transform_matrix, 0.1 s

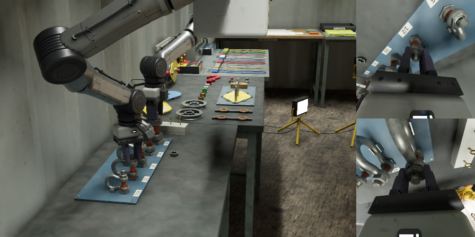R 295 -282 121, 0 0 -100, -16 -99 0, 38. L 295 25 82, 0 0 -100, 81 59 0, 23. Base. Camera -77 1221 597, 18 -94 -31, -98 -18 -2
right matrix: 0.987 -0.163 0.002 0.295 -0.163 -0.987 0.004 -0.282 0.001 -0.004 -1.000 0.121; gripper: 0.038
left matrix: -0.590 0.808 0.001 0.295 0.808 0.590 -0.003 0.025 -0.003 -0.001 -1.000 0.082; gripper: 0.023
base: 0.000 0.000 0.000

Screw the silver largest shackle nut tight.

right matrix: 0.784 -0.621 0.004 0.295 -0.621 -0.784 0.003 -0.282 0.001 -0.004 -1.000 0.121; gripper: 0.028
left matrix: -0.176 0.984 -0.001 0.294 0.984 0.176 0.006 0.025 0.006 0.000 -1.000 0.082; gripper: 0.000
